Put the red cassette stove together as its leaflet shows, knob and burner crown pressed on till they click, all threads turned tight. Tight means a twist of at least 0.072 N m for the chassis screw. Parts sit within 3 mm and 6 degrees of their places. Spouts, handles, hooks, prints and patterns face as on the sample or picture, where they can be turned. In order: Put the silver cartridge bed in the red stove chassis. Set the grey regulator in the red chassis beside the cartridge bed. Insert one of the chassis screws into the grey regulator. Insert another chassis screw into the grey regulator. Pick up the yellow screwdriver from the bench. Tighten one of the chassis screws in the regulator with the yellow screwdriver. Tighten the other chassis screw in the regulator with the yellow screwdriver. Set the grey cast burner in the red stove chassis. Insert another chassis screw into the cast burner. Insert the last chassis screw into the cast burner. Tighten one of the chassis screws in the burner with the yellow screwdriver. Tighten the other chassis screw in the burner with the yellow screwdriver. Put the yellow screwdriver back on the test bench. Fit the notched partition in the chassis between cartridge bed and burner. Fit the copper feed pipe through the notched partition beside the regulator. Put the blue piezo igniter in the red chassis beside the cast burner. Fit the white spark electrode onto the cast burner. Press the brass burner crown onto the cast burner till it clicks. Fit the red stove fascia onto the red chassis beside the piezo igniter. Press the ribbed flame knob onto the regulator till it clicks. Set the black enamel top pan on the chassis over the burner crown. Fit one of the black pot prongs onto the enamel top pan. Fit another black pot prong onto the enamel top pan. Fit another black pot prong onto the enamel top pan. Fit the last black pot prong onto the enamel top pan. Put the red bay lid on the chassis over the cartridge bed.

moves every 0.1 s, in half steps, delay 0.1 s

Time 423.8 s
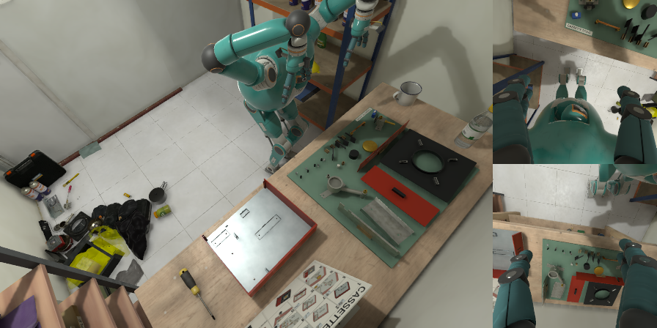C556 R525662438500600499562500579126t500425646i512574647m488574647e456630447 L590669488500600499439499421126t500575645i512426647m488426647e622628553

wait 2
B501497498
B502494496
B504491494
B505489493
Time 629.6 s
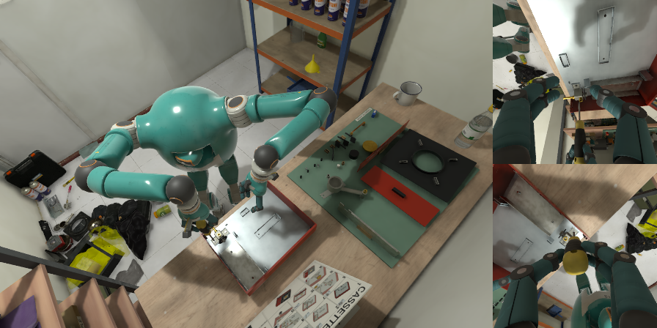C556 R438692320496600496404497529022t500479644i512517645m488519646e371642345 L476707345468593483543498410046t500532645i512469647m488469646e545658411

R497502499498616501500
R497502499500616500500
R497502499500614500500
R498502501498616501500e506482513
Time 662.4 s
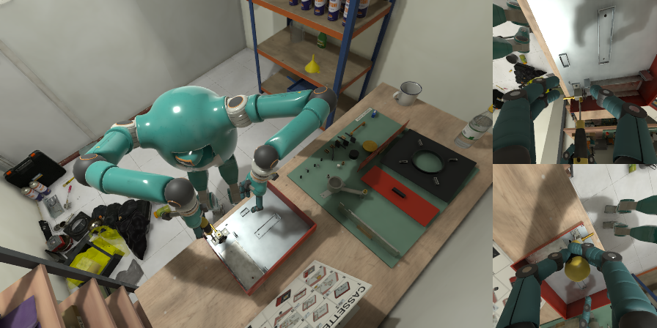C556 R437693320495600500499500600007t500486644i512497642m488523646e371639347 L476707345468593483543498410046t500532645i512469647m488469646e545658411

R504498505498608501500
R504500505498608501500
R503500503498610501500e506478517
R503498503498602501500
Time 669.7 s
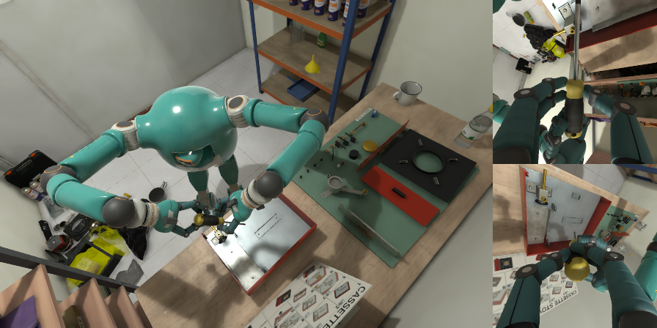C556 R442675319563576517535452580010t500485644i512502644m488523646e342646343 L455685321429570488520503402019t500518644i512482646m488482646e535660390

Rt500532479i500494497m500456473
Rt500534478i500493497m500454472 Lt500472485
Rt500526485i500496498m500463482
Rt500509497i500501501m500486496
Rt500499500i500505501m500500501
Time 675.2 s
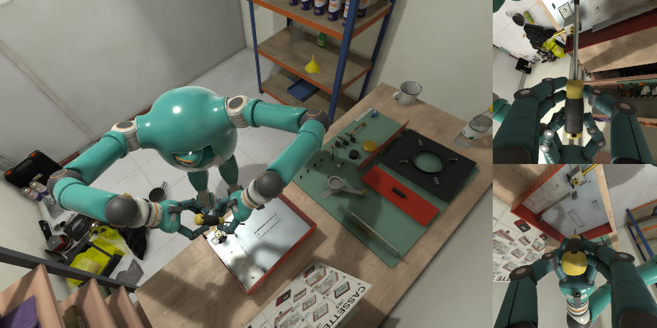C556 R444673318561578516479496598024t500477645i512517647m488520646e346649341 L455684321429570487520503402019t500518644i512482646m488482646e535661390

Rt500532483i500475488 Lt500479491i500519493m500518493
Rt500528487i500478490m500478491 Lt500493497i500507498m500506498
Rt500527487m500477491 Lt500501500i500499500m500499500
Lt500502500i500498500m500498500
Lt500502500i500497500m500497500
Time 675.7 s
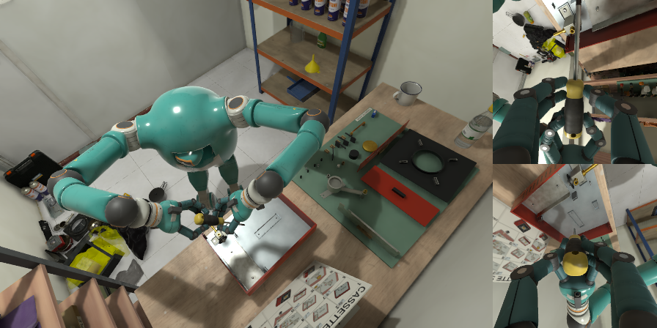C556 R444673318561578516479496598022t500479645i512517647m488520646e346649340 L455684321429570487520503402024t500521645i512480647m488480646e535661390

Lt500503500i500496500m500496500
Lt500511500i500490500m500491500
Lt500511500m500491500
Lt500508500i500493500
hold
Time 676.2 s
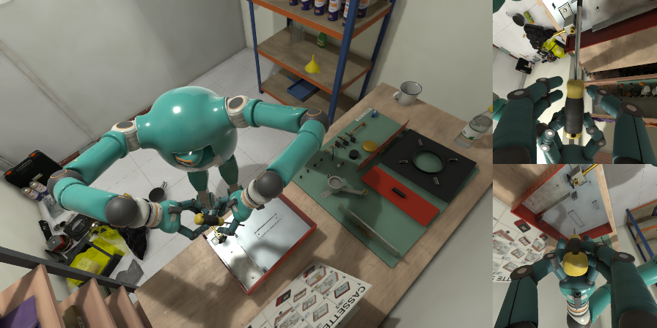C556 R444673317561578516480496598022t500479645i512517647m488520646e346649341 L455684321429570488520503402042t500531645i512471647m488471646e535661390

hold
hold
L502500499
L509492501
L518482503
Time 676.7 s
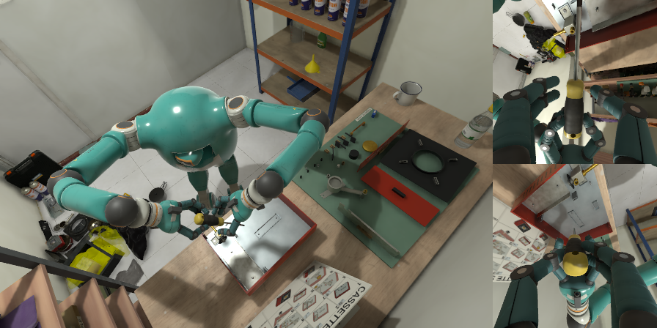C556 R444673317561578516480496598022t500479645i512517647m488520646e346649341 L456684321429570488520503402046t500532645i512469647m488469646e535661390

L529470505
L533464506
L529468505
L523478505
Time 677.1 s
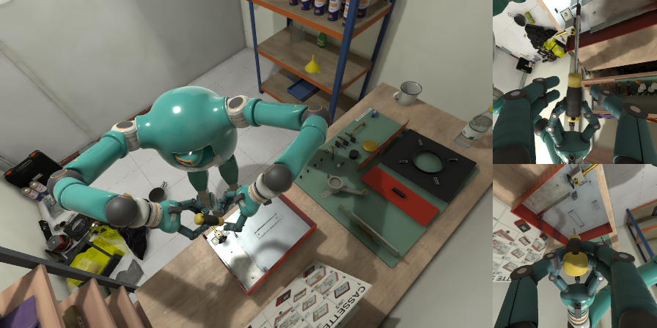C556 R444673318561578516480496598022t500479645i512517647m488520646e346649341 L463677322429570487520503402046t500532645i512469647m488469646e537659393

L513490502
hold
hold
L498500501
R498500501 L501500502t500505501i500495500m500495501
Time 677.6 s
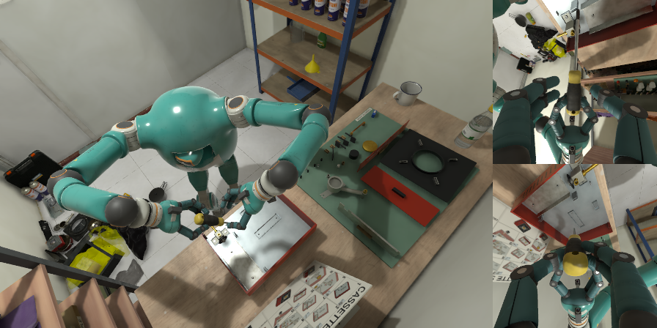C556 R444673317561578516480496598022t500479645i512517647m488520646e346649340 L464676322429570487520503402046t500532645i512469647m488469646e537659393

R490498503498502501500i500477489 L508504504499504498500t500513501i500487500m500487501
R477498506497502503500 L520508508501508496500t500513500i500487500m500487500
R452496509494504506500 L540516519503516491500
R430496512490508509500 L557524528501524485500
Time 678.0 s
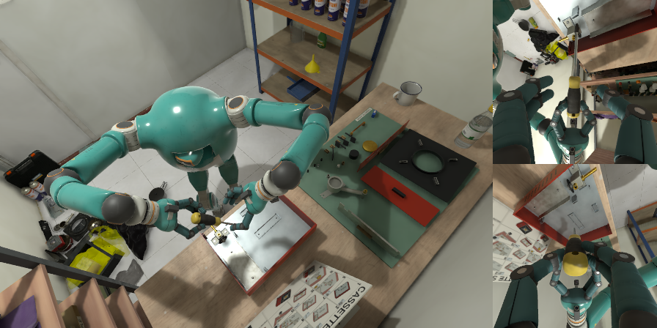C556 R439673319559580513481498598022t500479645i512517646m488520646e340647342 L469678325431572493514503401071t500545645i512457647m488457647e538659394

R415494515489508510500 L570528534500530481500i500498500m500498500e506496511
R405492518487508513500 L580532539502532480500
R401492518488510514500 L583532540501534479500
R401494518488510514500t500529486i500475489m500475490 L583536540500534479500
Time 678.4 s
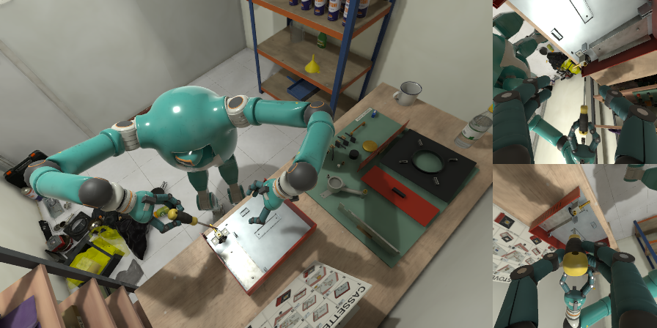C556 R418672322552585501489506599022t500479645i512517646m488520646e323644350 L486685333443582508490503401074t500546645i512456647m488455647e539660397

R403492519488510514500t500532483i500473487m500472488 L582534539498534480500
R403492519490510514500t500536479i500470484m500469485 L582534539495534478500
R401492520490508514500t500537478i500468483m500468484 L583534540493534479500
R401494518490508516500e441502553 L581534541491534480500
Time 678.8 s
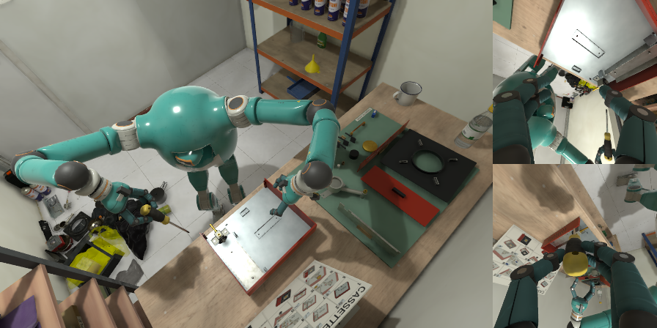C556 R397671326543590490495514599022t500479644i512517646m488520646e308644360 L505693342459590517466503406074t500546645i512455647m488455647e543661402

R401494520490510516500 L581534543491534480500
R403492519490510516500 L583536542490534482500
R403492519490510516500 L583534540488534483500
R403494519491510518500 L581534541488534483500
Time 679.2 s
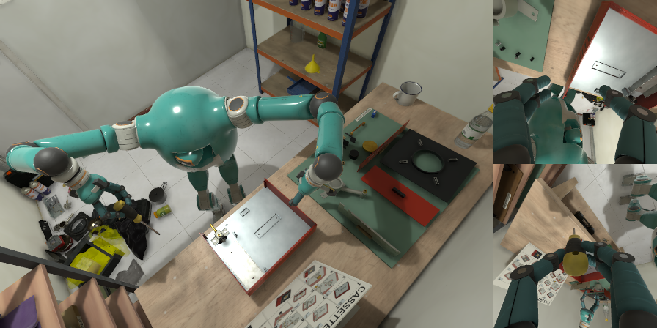C556 R377670330533592481500520598022t500479644i512517646m488520646e299646369 L521700350475595519446502416074t500546645i512455647m488455647e546662409

R402494517491510518500 L581534543486534483500
R402494517490510516500 L581534543485534486500
R401494520491510518500 L583534542483534487500
R405494518493510517500 L581534543484532488500
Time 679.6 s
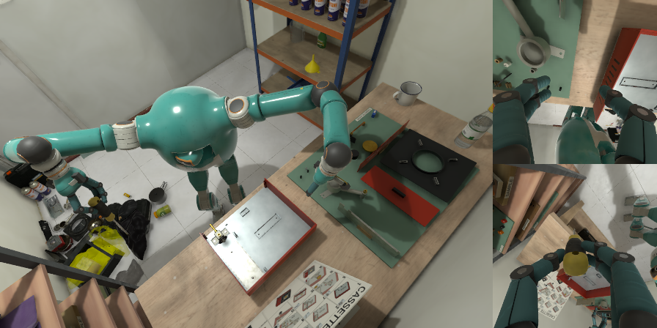C556 R353669335518594471505528596022t500479644i512517646m488520646e288652383 L542708360492599511424501435074t500546645i512455647m488455647e549662428

R413494516492510515500 L576532538484530490500
R425494514494508515500 L566528533485528492500
R447496511497504509500 L546520525490520495500
R468498506498504507500 L528512514492510496500
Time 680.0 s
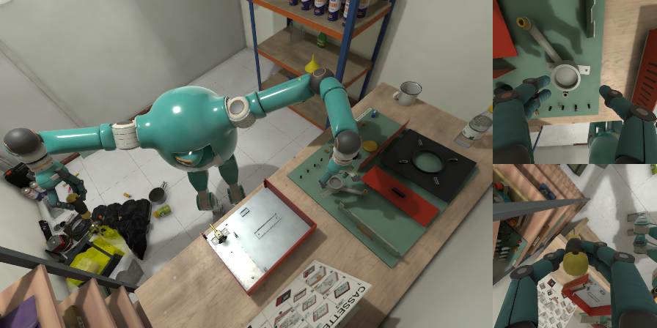C556 R336668338508594466507533594022t500479644i512517646m488520646e283657391 L556714368499600502413500451074t500546645i512455647m488455647e548660441

R486500502 L512506505
L503502501500502500500
hold
hold
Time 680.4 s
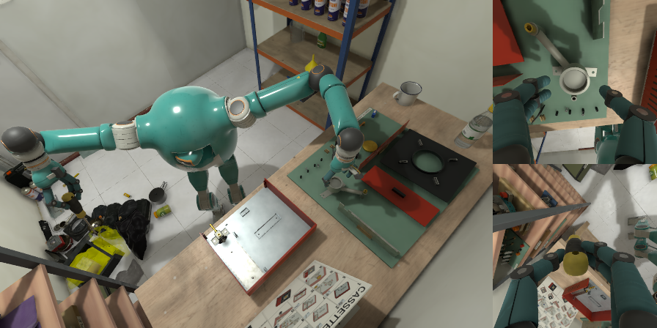C556 R334668338506594466508533594022t500479644i512517646m488520646e282657392 L558715368500600500412500453074t500546645i512455647m488455647e548660442

hold
L500512500
L499528503499498498500
L499538503
L501540502
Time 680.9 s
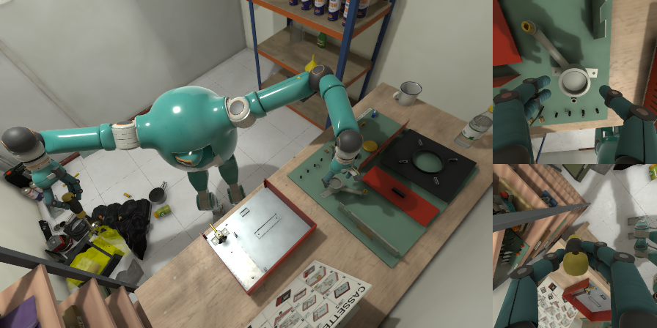C556 R334668338506594466508533594022t500479644i512517646m488520646e283657392 L557719369501600500412501452074t500546645i512455647m488455647e548660443

L500530500
L500518500
L500508500
hold
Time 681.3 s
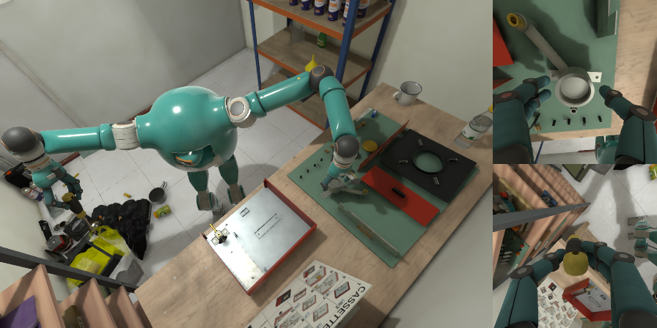C556 R334668338506594466508533594022t500479644i512517646m488520646e283657392 L558725369500600500412500452074t500546645i512455647m488455647e548660442

hold
Lt500494500i500505500m500505500
hold
Lm500505500
Lt500495500i500505500m500505500
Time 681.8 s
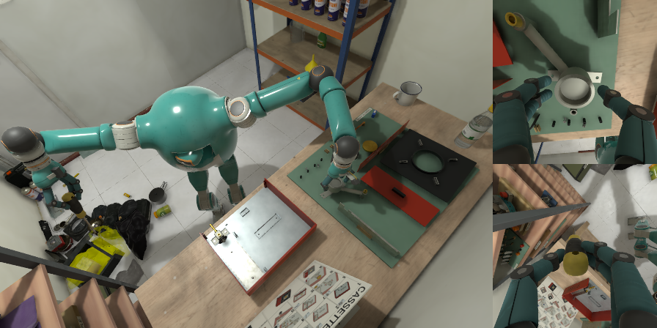C556 R334668338506594466508533594022t500479644i512517646m488520646e283657392 L558725369501600500412500452065t500541645i512459647m488459647e548660442

Lt500495500i500505500m500505500
Lt500495500i500505500m500505500
Lt500495500i500505500m500505500
Lt500495500i500505500m500505500
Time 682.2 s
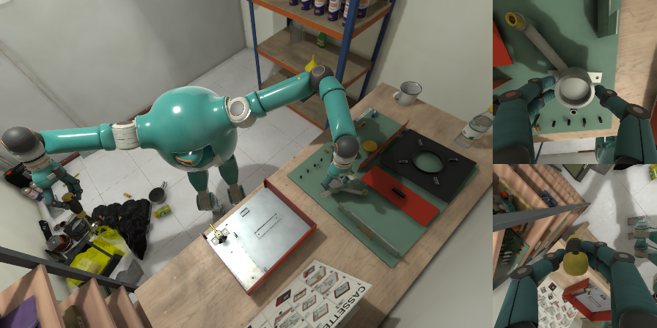C556 R334668338506594466508533594022t500479644i512517646m488520646e283657392 L558725369501600500412500452055t500536645i512464647m488464647e548660442

Lt500501500i500505500m500505500
Lt500499500i500501500m500501500
Lt500485497i500511498m500510498
Lt500470490i500521494m500520494
Lt500462484i500529490m500529490
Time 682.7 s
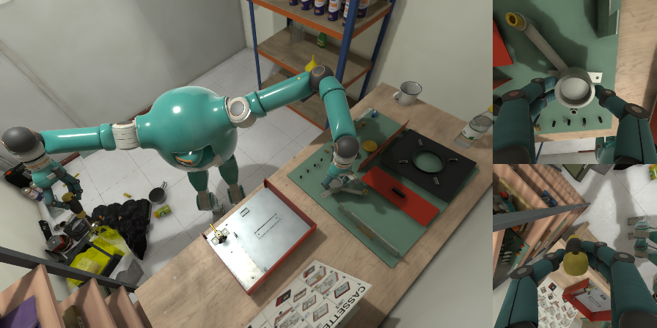C556 R334668338506594466508533594022t500479644i512517646m488520646e283657392 L558725369501600500412500452050t500534645i512467647m488467647e548660443

hold
Lt500463485i500531490m500530491
Lt500464485
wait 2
L500496500
L500494500
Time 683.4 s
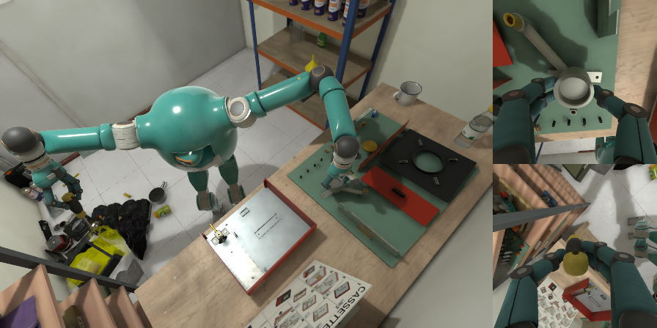C556 R334668338506594466508533594022t500479644i512517646m488520646e283657392 L558725369501600500412501452047t500532645i512468646m488468646e548660442

Rt500536480m500467484 L500488500498500501500
L500484500
L500480500
L498478501
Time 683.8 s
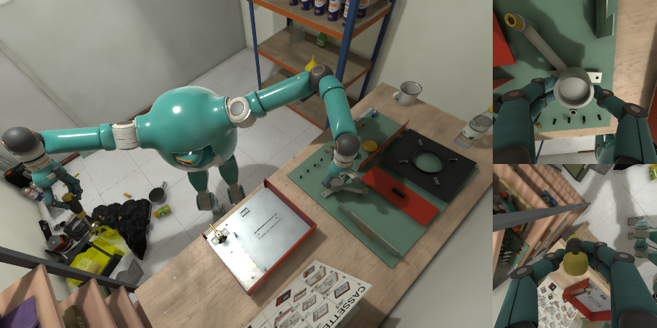C556 R334668338506594466508533594022t500479644i512517646m488520646e283657392 L558722369500600499412500452047t500532645i512468647m488468646e548660443

L495480497500492500500
L489484493500482500500
L477480487502468499500
L465472482502454499500
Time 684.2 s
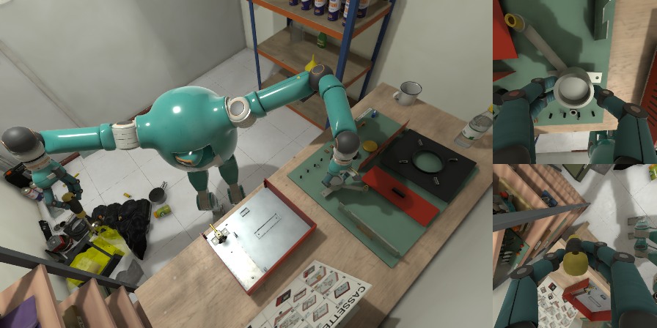C556 R334668338506594466508533594022t500479644i512517646m488520646e283657392 L555718367500600500420500440047t500532645i512468647m488468646e548660442

L457466478500442500500
L455464477500436500500
L455466477500434500500
L455470477500434500500
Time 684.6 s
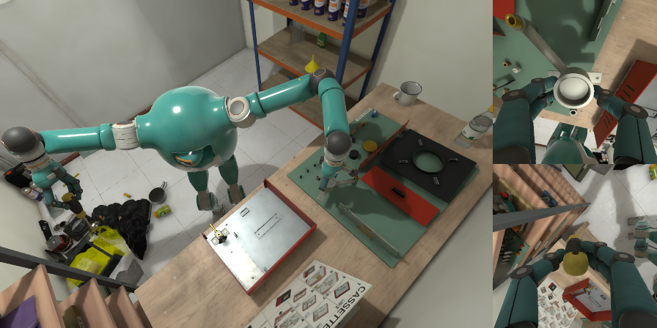C556 R334668338506594466508533594022t500479644i512517646m488520646e283657392 L546711363500600500450500414047t500532645i512468647m488468646e549660438

L454472475500434500500
L454474475500434500500e497498465
L455476477502434499500
L454476475500432500500
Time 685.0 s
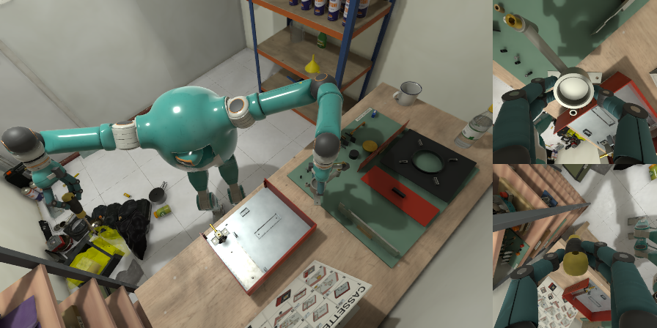C556 R334668338506594466508533594022t500479644i512517646m488520646e283657392 L537705358500600500496500400047t500532645i512468647m488468646e549661431

L454482475500432500500
L454484475500434500500
L455486477500434500500
L455490477500434500500
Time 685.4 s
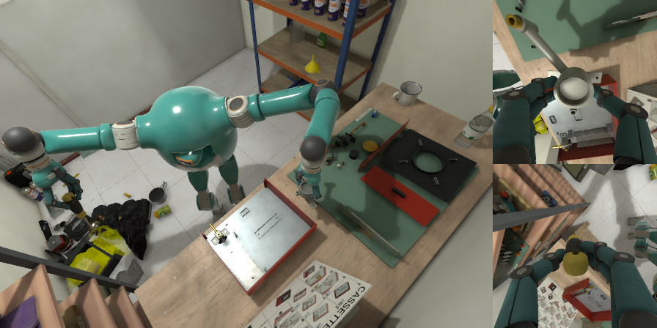C556 R334668338506594466508533594022t500479644i512517646m488520646e283657392 L525701352500600500551500414047t500532645i512468647m488468646e548660421

L455492477500434500500
L455494477500434500500
L455496477500434500500
L454500475500434500500
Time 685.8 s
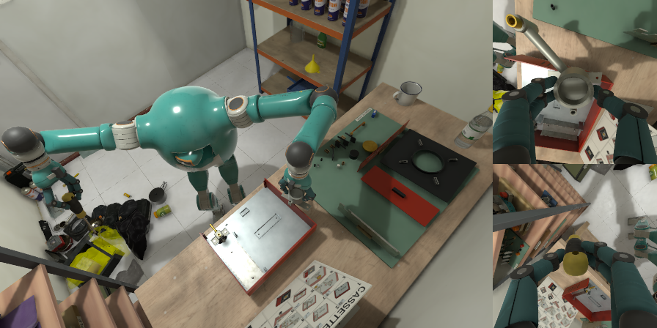C556 R334668338506594466508533594022t500479644i512517646m488520646e283657392 L515700346500600500586500449047t500532645i512468647m488468646e546660412

L454502475500434500500
L455504477500434500500e483492461
L455506477500432500500e484494465
L455510477500434500500e484498463
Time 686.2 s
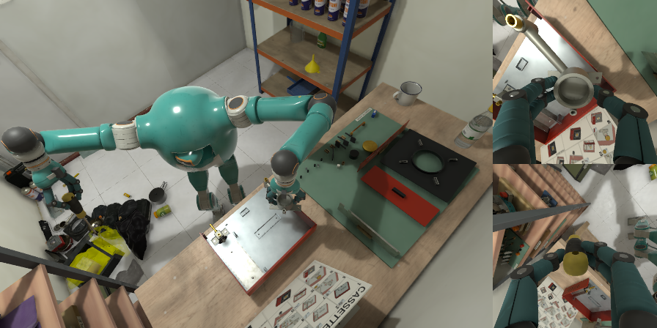C556 R334668338506594466508533594022t500479644i512517646m488520646e283657392 L505701341500600500600500497047t500532645i512468647m488468646e543659404

L455512477500434500500e482496464
L455514477500434500500
L455520477500436500500
L460526479500442500500
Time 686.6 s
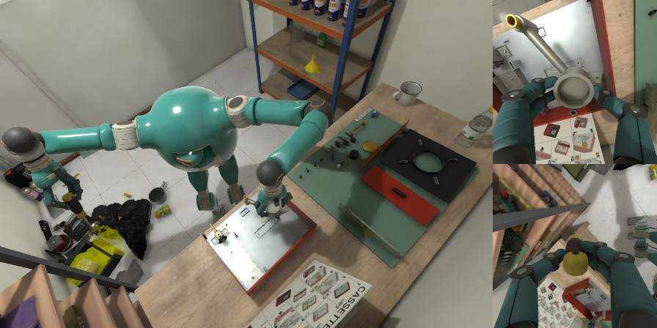C556 R334668338506594466508533594022t500479644i512517646m488520646e283657392 L496704337500600500592500539047t500532645i512468647m488468646e539659397

L475526487498462501500
L490524495498482501500
L493524498500490500500e497496497
L491522497500492500500e492476501
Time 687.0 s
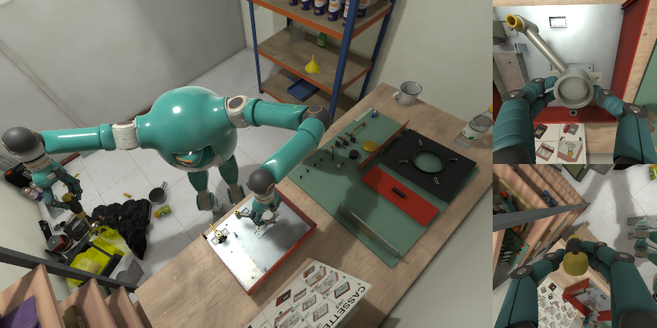C556 R335668338506594466508533594022t500479644i512517646m488520646e283657392 L491710334501600500579500561047t500532645i512468647m488468646e537660392

L492522496500492500500e484448507
L497526499501492502500e486456509
L500526500e494478506
R500498500 L503520501e498494501
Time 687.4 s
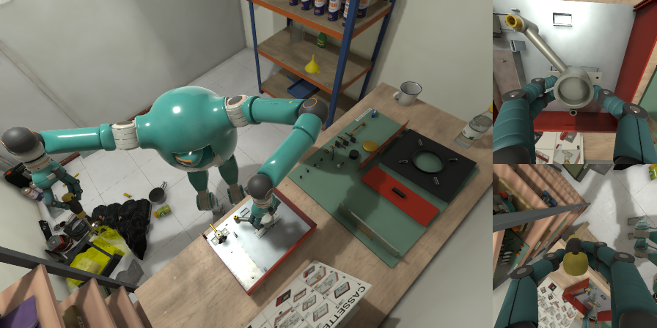C556 R334668338506594466508533594022t500479644i512517646m488520646e283657392 L490716333500600500576500565047t500532645i512468647m488468646e534652393

hold
hold
hold
hold
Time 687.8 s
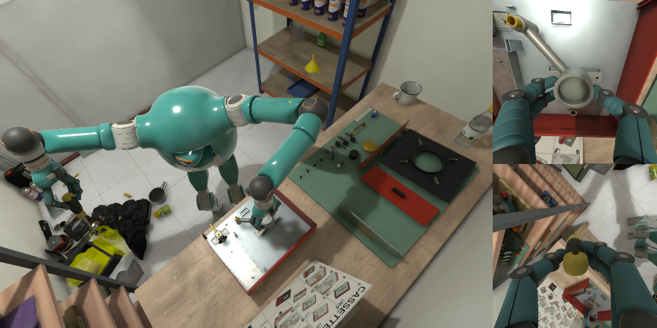C556 R334668338506594466508533594022t500479644i512517646m488520646e282657392 L490717333500600500576500565047t500532645i512468647m488468646e534652393

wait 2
L500506500
L500514500499502504500
L502518499500504506500
L503516501
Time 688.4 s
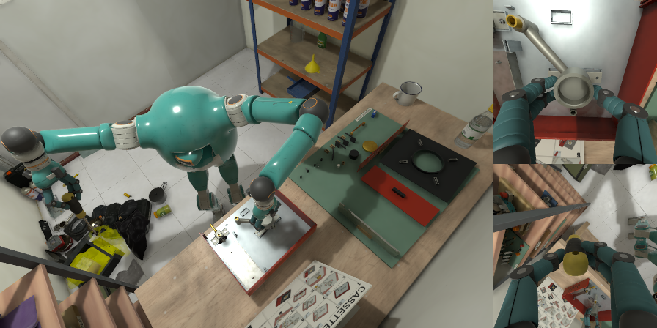C556 R334668338506594466508533594022t500479644i512517646m488520646e282657392 L490720333497600500577502564047t500532645i512468647m488468646e535653394

hold
hold
hold
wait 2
L499500498501502502500
